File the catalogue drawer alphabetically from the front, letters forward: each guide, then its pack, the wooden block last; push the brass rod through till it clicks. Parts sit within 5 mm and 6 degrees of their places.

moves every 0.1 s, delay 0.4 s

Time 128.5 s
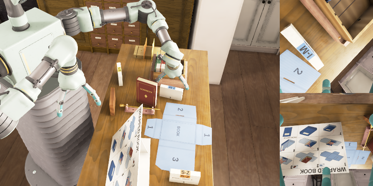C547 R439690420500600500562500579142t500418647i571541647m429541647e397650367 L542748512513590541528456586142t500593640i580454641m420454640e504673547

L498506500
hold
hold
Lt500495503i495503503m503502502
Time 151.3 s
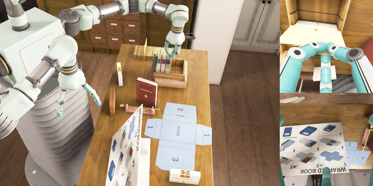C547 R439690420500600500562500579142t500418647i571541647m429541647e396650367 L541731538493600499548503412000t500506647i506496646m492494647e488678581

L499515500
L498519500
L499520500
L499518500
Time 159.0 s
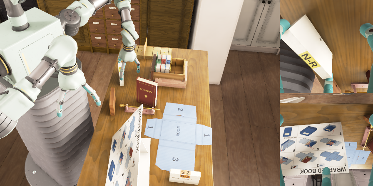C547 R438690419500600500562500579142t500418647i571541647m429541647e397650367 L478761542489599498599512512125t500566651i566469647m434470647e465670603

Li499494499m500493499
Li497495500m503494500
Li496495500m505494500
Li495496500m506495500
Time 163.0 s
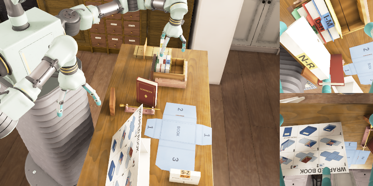C547 R439690420500600500562500579142t500418647i571541647m429541647e396650367 L542722541488599500599512490135t500574646i566462646m434462646e492677576

L504523501i479503503e504512491
L499512501e501509496
Lm521503503e502503496
Li478503503
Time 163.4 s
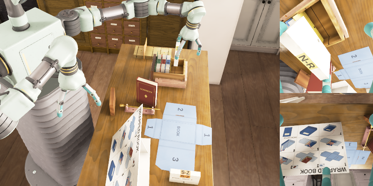C547 R439690419500600500562500579142t500418647i571541647m429541647e396650367 L559729540489599501598511485134t500574646i566463646m434462646e499677563

hold
Lm522503503
L496500500i477503503
L492502501
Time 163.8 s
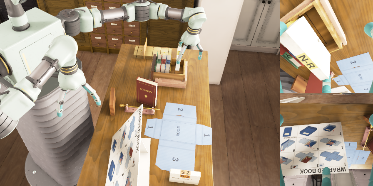C547 R439690420500600500562500579142t500418647i571541647m429541647e396650367 L560734541490599501598510485134t500574646i566463646m434462646e498679563

L489504502
L487505503i476503503m523503503
L488506502
L490508501i476504503
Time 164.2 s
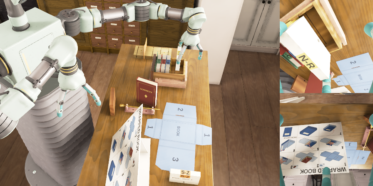C547 R439690419500600500562500579142t500418647i571541647m429541647e396650367 L559735541490599501598510485134t500574646i566463646m434463646e498680564

L493510501m524504502
L496511500i475504503
L498513500
L498516500m524503503
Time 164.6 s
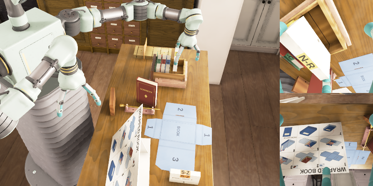C547 R439690420500600500562500579142t500418647i571541647m429541647e396650367 L556737542490599501598510485134t500574646i566463646m434462646e496681568

L497519500i474504503m525503503
L495520501501500500500
L495518500
L496515500i473504503m526504504
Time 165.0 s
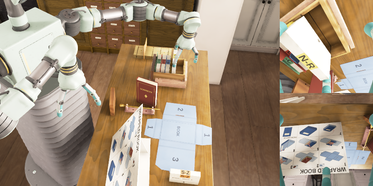C547 R439690419500600500562500579142t500418647i571541647m429541647e396650367 L555742542490599501598510485134t500574646i566463646m434463646e495683569

L497509500
hold
Lm527504504
L498499500i472504503
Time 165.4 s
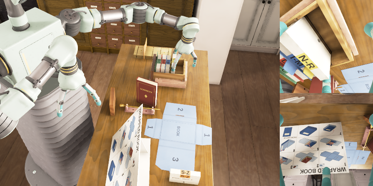C547 R439690420500600500562500579142t500418647i571541647m429541647e396650367 L554750542490599502598511485134t500574646i566463646m434463646e495687569

hold
Lm528504503
hold
Lt500506500i476501505m524502506
Lt500514497i485496504m515496505
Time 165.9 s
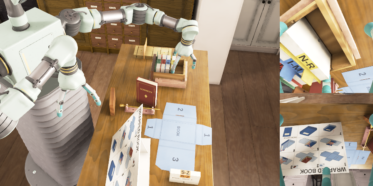C547 R439690419500600500562500579142t500418647i571541647m429541647e396650367 L554752542489599502598511485134t500574646i566463646m434462646e495687569

Lt500515495i492492502m508493502
Lt500512494i495493500m505493500
Lt500507496i497495499m503494499
Li499495498m501494498
Lt500501500i501494498m499494498
Li502494498m498494498
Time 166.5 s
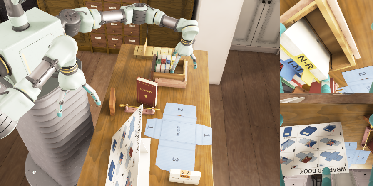C547 R439690419500600500562500579142t500418647i571541647m429541647e396650367 L554752542490599502598511485142t500588643i567457646m433458647e495687569

Li505497497m495497497
Li507498497m493499497
Li508499497m493500497
Li507501498m493502498
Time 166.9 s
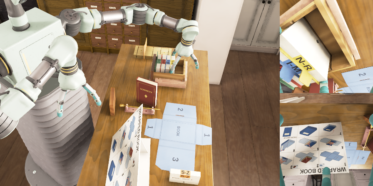C547 R439690420500600500562500579142t500418647i571541647m429541647e396650367 L554752542490599502598511485142t500593640i568452644m431452645e495687569

Li505503499m495503499
Li503503499m497502499
hold
hold
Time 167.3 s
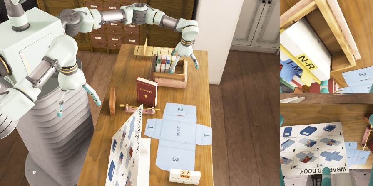C547 R438690420500600500562500579142t500418647i571541647m429541647e396650367 L554752542490599502598511485142t500593640i576450641m424451642e495687569

hold
hold
L498489500
L497479501t500494504i497502503m504503503
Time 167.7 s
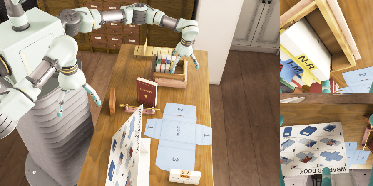C547 R439690420500600500562500579142t500418647i571541647m429541647e396650367 L554752542490599502598511485142t500593640i580454640m420453640e495687569

L492464506t500486506i490506506m510507506
L485456512500502499500t500487505i490506506m510506506
L472457524499511499500t500491503i490506504m509505504
L459466535499520498500i492505502m509505502
L450479543499528498500t500498500i489507500m511506500
L448490544499532497500t500496500i490506500m510506500
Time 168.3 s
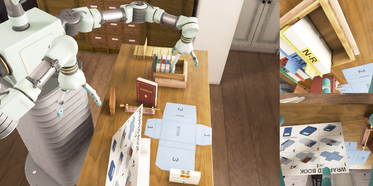C547 R439690419500600500562500579142t500418647i571541647m429541647e396650367 L553744543490599502598510485142t500583645i574457644m426457644e493682573

L450496543498535498500t500492500i490505500m509505500
L451498541498535498500t500490500i490506500m510506500
L452499541498535498500t500491500i490506500m510506500
L450500542497535498500t500492500i490506500m510506500e444476532
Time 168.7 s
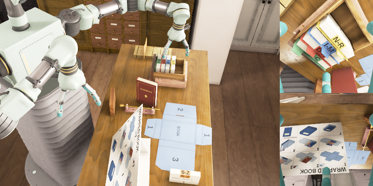C547 R439690420500600500562500579142t500418647i571541647m429541647e396650367 L539733556494600503592507461130t500577647i562465647m439465647e479674592

L449505544497533498500t500492500i490506500m510506500e443482528
L450512543497529499500t500492500i490506500m510506500
L462521533498520499500t500491500i490506500m510506500
L476526521499511500500t500491500i489506500m510506500
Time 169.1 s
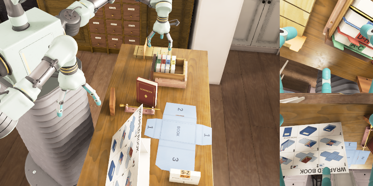C547 R439690420500600500562500579142t500418647i571541647m429541647e396650367 L522733571498600503566504425104t500565647i550472647m451471647e459665606

L489520509t500490500i489506500m511506500
L495510503t500491500i489506500m511506500
L498501501500500500500t500489500i489506500m511506500
Lt500488500i495503500m505503500
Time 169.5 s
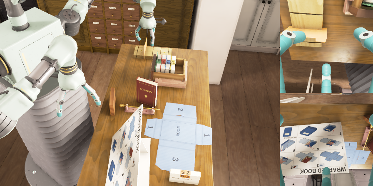C547 R438690420500600500562500579142t500418647i571541647m429541647e396650367 L506739585500600500539500408078t500555647i538479647m462478647e443661612

L498498500t500487500i495503500m505503500
Lt500487500m504502500
Lt500497499i497502499m503502499
Lt500493497i490506496m510506496
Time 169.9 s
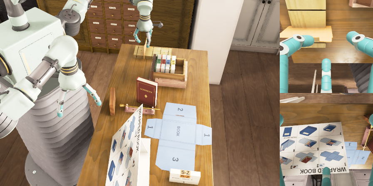C547 R439690419500600500562500579142t500418647i571541647m429541647e396650367 L505743586500600500537500407050t500542647i525486647m475485647e443661612

Lt500497499i498501499m502501499
Lt500491498i493504497m507504497
Lt500488496i489506494m512507494
Lt500500501i504497502m496498502
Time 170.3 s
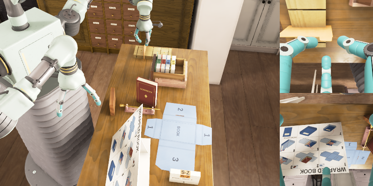C547 R439690420500600500562500579142t500418647i571541647m429541647e396650367 L505743586500600500537500407036t500530647i521488646m479488646e443661612

Lt500504503i508495504
Lt500505503
hold
hold
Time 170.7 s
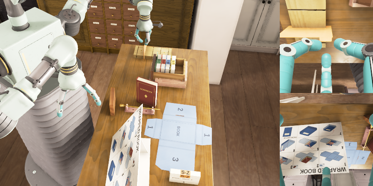C547 R439690420500600500562500579142t500418647i571541647m429541647e396650367 L505743586500600500537500407013t500518643i511494642m490494642e443661612

L499506500500501500500
L500514501
L500519501500501499500
L500519501
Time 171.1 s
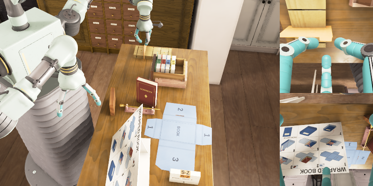C547 R439690420500600500562500579142t500418647i571541647m429541647e396650367 L505743586500600500537500407031t500524647i520488647m480488647e443661612

L499516500
L499512500e505508499
hold
hold
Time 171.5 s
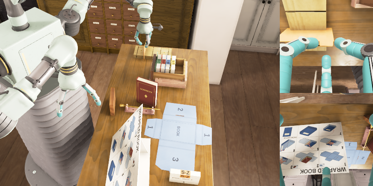C547 R439690420500600500562500579142t500418647i571541647m429541647e396650367 L505749587500600500536500407031t500524647i521488647m480488647e444663612

hold
Lt500496500i496502500m504502500
Lt500495500i496503500
Lt500495500i496503500m505503500
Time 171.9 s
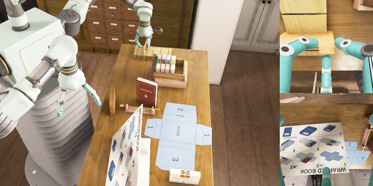C547 R439690420500600500562500579142t500418647i571541647m429541647e396650367 L505752587501600500536500407031t500524647i521488647m480488647e445665612

Lt500495500i495503500m505503500
Lt500495500i495502500m505503500
Lt500495500i495503500m505503500
Lt500495500i495503500m505503500
Lt500495500i495503500m505503500
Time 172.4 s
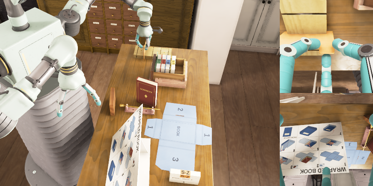C547 R439690420500600500562500579142t500418647i571541647m429541647e396650367 L505752587501600500536500407022t500519647i517491647m484491647e445665612

Lt500495500i495503500m505503500
Lt500495500i495503500m501501500
Lt500494500i499500499
Lt500498499i497501498m504502498
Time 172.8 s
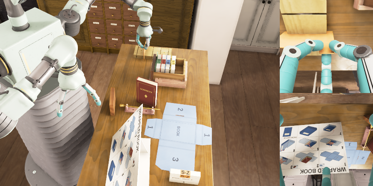C547 R439690420500600500562500579142t500418647i571541647m429541647e396650367 L505752587501600500536500407009t500512647i511494647m490494647e445665612

Lt500495496i492504495m510506494
Lt500491494i486508492m516509491
Lt500488493i484509490m518511489
Lt500489494
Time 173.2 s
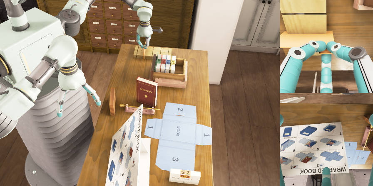C547 R439690419500600500562500579142t500418647i571541647m429541647e396650367 L505752587501600500536500407003t500508648i508495647m490494648e445665612

hold
hold
L499490499
L499479499
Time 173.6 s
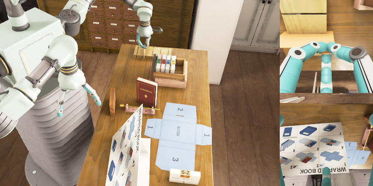C547 R439690420500600500562500579142t500418647i571541647m429541647e396650367 L505752587501600500536500407000t500508646i506498646m492496647e445665612

L499463500
L498451500
L498440500e490485501
L499435499
L505437492
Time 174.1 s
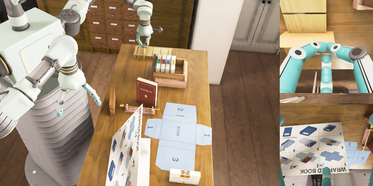C547 R439690420500600500562500579142t500418647i571541647m429541647e396650367 L505748586501600500536500407000t500508646i506498646m492496647e443663612

L512444483
L523463468
L533482457e548508483
L539495449e559522478
